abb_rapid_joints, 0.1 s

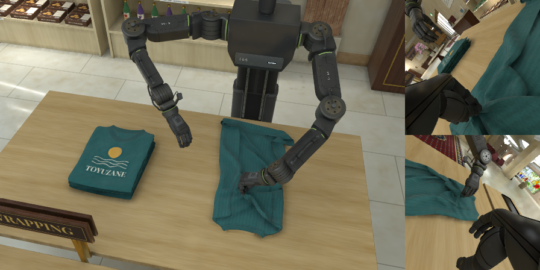R joints 93 75 -117 117 91 -32 -18, 440 -249 993, 0 0 -100, 59 81 0, 44, tips 13 11 105, 17 68 105, 3 67 105, -11 67 102, -23 69 92. L joints 63 19 -90 55 120 -53 -92, 538 23 871, 7 -12 -99, 26 96 -10, 0, tips 10 -39 104, 18 -39 105, 3 -42 107, -11 -38 102, -24 -40 92. Torso joints 834. Base. Camera 1432 15 2055, -69 -13 -71, -20 98 1
T_ROB_R: MoveAbsJ [92.5,74.5,-117.0,116.5,90.5,-31.5,-17.7], vmax, fine, tool0;
T_ROB_R: g_MoveTo 43.7;
T_ROB_R: Set_thumb [12.8,11.1,104.5];
T_ROB_R: Set_index [17.4,67.7,105.1];
T_ROB_R: Set_middle [3.5,67.0,105.3];
T_ROB_R: Set_ring [-10.9,67.1,102.0];
T_ROB_R: Set_little [-23.3,69.3,91.9];
T_ROB_L: MoveAbsJ [62.5,19.2,-90.2,55.3,120.1,-52.8,-91.8], vmax, fine, tool0;
T_ROB_L: g_MoveTo 0.0;
T_ROB_L: Set_thumb [10.4,-38.9,103.5];
T_ROB_L: Set_index [18.0,-39.4,104.6];
T_ROB_L: Set_middle [2.5,-42.0,107.0];
T_ROB_L: Set_ring [-10.7,-38.4,102.3];
T_ROB_L: Set_little [-23.6,-39.9,92.1];
Set_torso [833.9];
Set_base [0.0,0.0,0.0];

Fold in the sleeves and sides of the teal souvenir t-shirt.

T_ROB_R: Set_thumb [12.7,11.2,104.5];
T_ROB_R: Set_index [17.8,67.6,105.6];
T_ROB_R: Set_middle [3.4,67.7,105.1];
T_ROB_R: Set_ring [-11.3,66.5,102.2];
T_ROB_R: Set_little [-22.9,69.6,92.0];
T_ROB_L: MoveAbsJ [62.2,19.0,-90.0,54.8,120.2,-52.9,-92.4], vmax, fine, tool0;
T_ROB_L: Set_thumb [17.5,-70.2,83.7];
T_ROB_L: Set_index [15.3,-20.1,93.9];
T_ROB_L: Set_middle [5.1,-28.6,99.2];
T_ROB_L: Set_little [-23.5,-39.8,92.1];
